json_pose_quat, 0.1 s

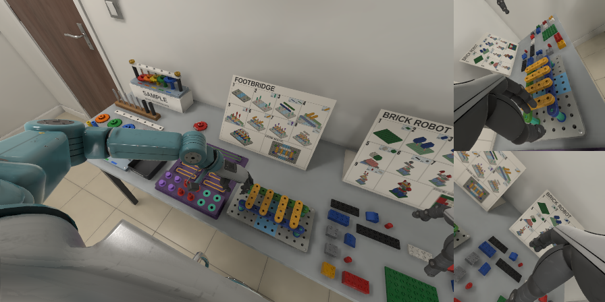R 383 -294 254, 0 0 -100, 100 0 0, 96, tips 15 -12 123, 21 106 124, 4 106 125. L 387 134 121, 3 -5 -100, -43 90 -5, 31, tips 15 -24 124, 24 -70 126, 7 -70 125. Base. Camera 110 34 669, 58 28 -77, 43 -90 0
{"right": {"position": [0.383, -0.294, 0.254], "rotation": [0.000, 0.707, 0.707, 0.000], "gripper": 0.096, "thumb": [0.015, -0.012, 0.123], "index": [0.021, 0.106, 0.124], "middle": [0.004, 0.106, 0.125]}, "left": {"position": [0.387, 0.134, 0.121], "rotation": [0.008, -0.220, 0.975, -0.025], "gripper": 0.031, "thumb": [0.015, -0.024, 0.124], "index": [0.024, -0.070, 0.126], "middle": [0.007, -0.070, 0.125]}, "base": [0.000, 0.000, 0.000]}

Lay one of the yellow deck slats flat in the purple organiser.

{"right": {"position": [0.383, -0.294, 0.253]}, "left": {"position": [0.395, 0.073, 0.128], "rotation": [0.005, -0.139, 0.990, -0.021], "thumb": [0.015, -0.023, 0.124], "index": [0.024, -0.071, 0.126]}}
